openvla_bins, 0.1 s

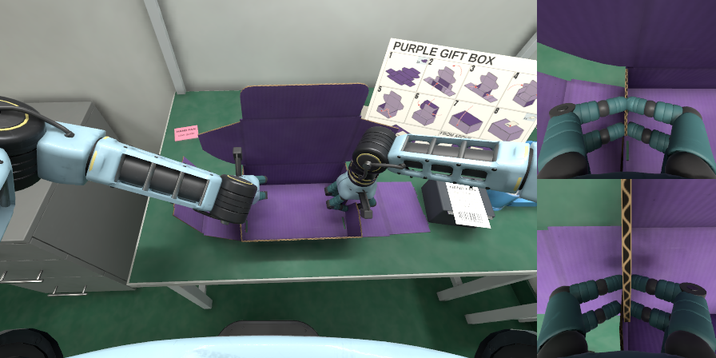R 199 66 676, 0 54 84, -100 3 -2, 1, tips 19 -8 109, 19 9 110, -19 6 109, -19 -14 109. L -62 19 659, -2 -6 100, 100 -3 1, 0, tips 19 6 107, 19 -6 107, -19 -8 108, -19 6 109. Base. Head 0 57. Camera 641, 0 -54 -84

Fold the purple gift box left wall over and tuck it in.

128 129 131 128 128 128 0 128 129 127 128 126 126 128 126 126 128 131 126 128 128 128 128 128 128 0 128 128 128 128 128 128 128 128 128 128 128 128 128 128 128 128 128
